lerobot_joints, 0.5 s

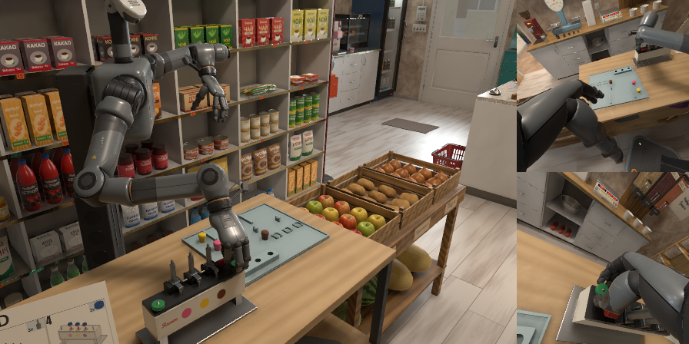R joints -22 43 23 108 15 -81 63, 354 -653 995, 0 0 -100, 29 -96 0, 19, tips 17 30 123, 25 65 124, 6 66 124, -13 40 61. L joints 79 64 -59 127 -81 64 -136, 320 -35 1220, -36 -12 -92, -69 69 19, 96, tips 17 13 122, 29 -106 123, 6 -107 125, -18 -107 121. Torso joints 781. Base. Camera 262 -1512 1616, 16 90 -40, 99 -17 0
{"right_j1.pos": -22.1, "right_j2.pos": 42.7, "right_j3.pos": 23.5, "right_j4.pos": 107.9, "right_j5.pos": 15.2, "right_j6.pos": -80.9, "right_j7.pos": 63.4, "right_grip.pos": 20, "right_thumb_x.pos": 16.8, "right_thumb_y.pos": 30.0, "right_thumb_z.pos": 123.2, "right_index_x.pos": 25.2, "right_index_y.pos": 65.0, "right_index_z.pos": 124.0, "right_middle_x.pos": 5.6, "right_middle_y.pos": 65.7, "right_middle_z.pos": 124.0, "right_ring_x.pos": -13.2, "right_ring_y.pos": 40.3, "right_ring_z.pos": 60.6, "left_j1.pos": 79.3, "left_j2.pos": 64.3, "left_j3.pos": -58.7, "left_j4.pos": 127.2, "left_j5.pos": -81.1, "left_j6.pos": 64.5, "left_j7.pos": -135.6, "left_grip.pos": 100, "left_thumb_x.pos": 16.9, "left_thumb_y.pos": 12.6, "left_thumb_z.pos": 122.0, "left_index_x.pos": 29.1, "left_index_y.pos": -106.0, "left_index_z.pos": 123.5, "left_middle_x.pos": 5.6, "left_middle_y.pos": -106.9, "left_middle_z.pos": 124.6, "left_ring_x.pos": -18.0, "left_ring_y.pos": -107.0, "left_ring_z.pos": 121.0, "t1.pos": 781.2, "forward.pos": 0.0, "left.pos": 0.0, "turn_left.pos": 0.0}

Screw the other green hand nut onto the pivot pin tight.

{"right_j1.pos": -3.2, "right_j2.pos": 39.4, "right_j3.pos": 18.6, "right_j4.pos": 94.2, "right_j5.pos": 1.0, "right_j6.pos": -109.4, "right_j7.pos": 95.7, "right_grip.pos": 6, "right_thumb_x.pos": 17.0, "right_thumb_y.pos": 32.5, "right_thumb_z.pos": 122.2, "right_index_x.pos": 25.2, "right_index_y.pos": 64.5, "right_index_z.pos": 123.5, "right_middle_x.pos": 5.6, "right_middle_y.pos": 64.8, "right_middle_z.pos": 123.6, "right_ring_x.pos": -13.2, "right_ring_y.pos": 40.3, "right_ring_z.pos": 58.9, "left_j1.pos": 79.3, "left_j2.pos": 64.5, "left_j3.pos": -58.5, "left_j4.pos": 127.6, "left_j5.pos": -81.0, "left_j6.pos": 64.5, "left_j7.pos": -135.4, "left_grip.pos": 100, "left_thumb_x.pos": 16.8, "left_thumb_y.pos": 12.6, "left_thumb_z.pos": 122.0, "left_index_x.pos": 29.1, "left_index_y.pos": -106.0, "left_index_z.pos": 123.5, "left_middle_x.pos": 5.6, "left_middle_y.pos": -106.9, "left_middle_z.pos": 124.6, "left_ring_x.pos": -18.0, "left_ring_y.pos": -107.0, "left_ring_z.pos": 121.0, "t1.pos": 780.7, "forward.pos": 0.0, "left.pos": 0.0, "turn_left.pos": 0.0}
